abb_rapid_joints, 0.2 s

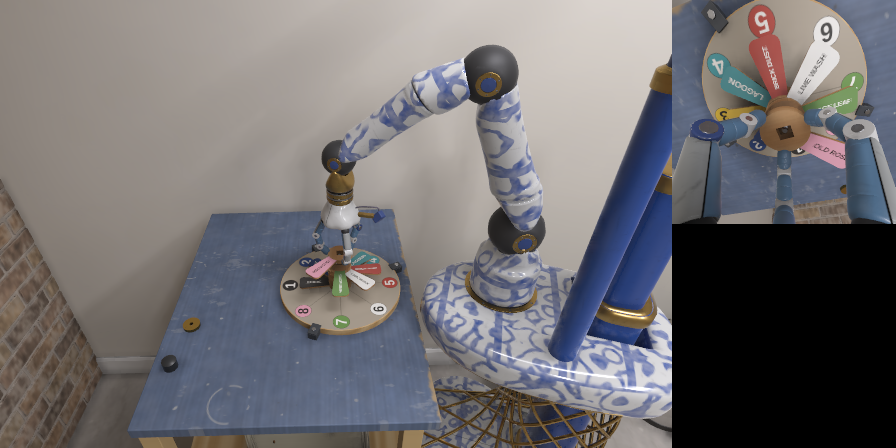R joints -19 14 -15 118 5 49 -63, 436 39 123, 0 0 -100, 43 90 0, 51, tips 0 -31 146, 28 17 146, -31 18 146. Torso joints 523. Base. Camera 174 814 784, 27 -77 -58, -95 -32 -2
MoveAbsJ [-18.8,13.7,-14.5,118.3,4.8,48.7,-62.8], vmax, fine, tool0;
g_MoveTo 50.7;
Set_thumb [0.0,-30.8,145.9];
Set_index [28.4,17.0,146.0];
Set_middle [-31.1,18.4,145.8];
Set_torso [522.9];
Set_base [0.0,0.0,0.0];

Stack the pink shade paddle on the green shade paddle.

MoveAbsJ [-18.5,15.1,-14.2,119.5,5.3,46.0,-63.3], vmax, fine, tool0;
g_MoveTo 36.2;
Set_thumb [0.0,-8.4,136.4];
Set_index [-0.5,1.0,132.0];
Set_middle [-2.1,-0.6,131.8];
Set_base [0.1,-0.1,0.0];
